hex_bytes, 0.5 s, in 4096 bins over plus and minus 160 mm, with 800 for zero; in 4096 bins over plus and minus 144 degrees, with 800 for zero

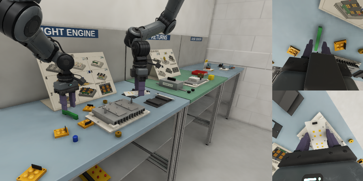R 29 262 760, 2 100 1, 27 0 -96, 55. L -300 325 686, 0 100 0, 53 0 85, 33. Base. Camera 381, 2 32 95, 100 -5 0

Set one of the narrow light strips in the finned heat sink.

3D89FD8277F77F1A4F84C800800800800800800A4D800800800
